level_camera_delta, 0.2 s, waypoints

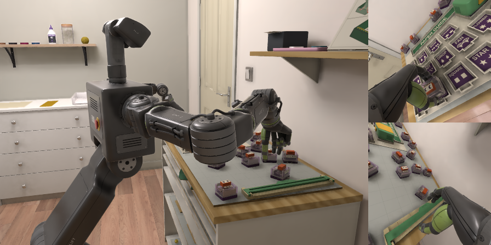R 285 338 901, 1 100 0, 66 0 75, 66, tips 15 6 125, 24 87 125, 6 88 125, -10 40 66, -21 39 59. L -51 421 1643, -14 99 8, -97 -12 -23, 47, tips 16 -16 125, 24 -78 126, 7 -78 126, -10 -43 56, -22 -42 51. Base. Camera 1339, 0 24 97, 100 1 0

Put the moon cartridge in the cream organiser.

R500500500500500500501t500500500i500500500m500501500r500500500l500500500 L498504499497499495485t501482497i499508499m500509498r500500500l501501500 B500500500
